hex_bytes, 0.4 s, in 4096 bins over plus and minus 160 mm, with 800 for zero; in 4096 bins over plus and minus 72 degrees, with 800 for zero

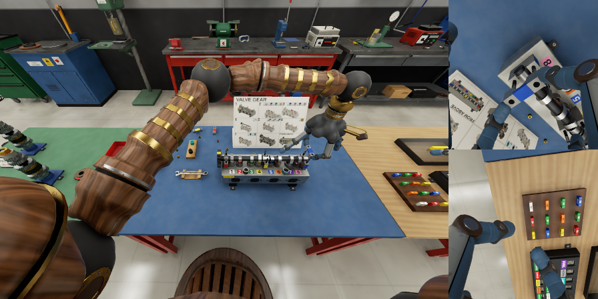R 859 437 241, 0 100 0, 79 0 61, 39, tips 0 -29 179, 145 0 158, 0 29 178, -140 0 163. L 376 490 434, 0 100 0, 7 0 -100, 60, tips 0 40 178, 117 0 177, 0 -39 179, -129 0 171. Base. Head 10 48. Camera 695, 0 75 66, 100 0 0

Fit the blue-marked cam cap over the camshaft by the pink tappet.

800800800800800800CD380080080080080080080080080080080080080F8059187FE80C800C4C800800800800800800800800800800800800800800800800800
